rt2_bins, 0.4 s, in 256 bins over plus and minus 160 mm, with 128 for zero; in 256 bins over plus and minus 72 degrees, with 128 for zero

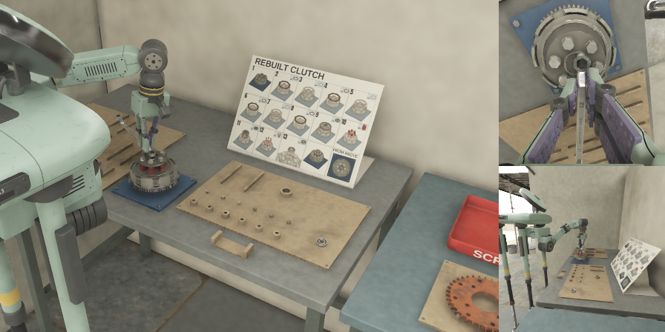R 551 114 131, -8 11 -99, -96 24 10, 10. Base. Camera -301 -855 856, 68 50 -53, 61 -79 3

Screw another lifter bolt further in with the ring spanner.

0 118 130 128 129 128 213 255 128 128 128
